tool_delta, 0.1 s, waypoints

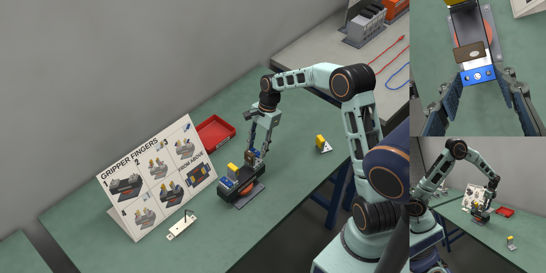R 119 1244 1085, -19 96 -18, -69 1 73, 49. Base. Camera 1426, -4 73 68, 100 6 0

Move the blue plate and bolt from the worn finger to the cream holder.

R519502444500500500491 B500500500
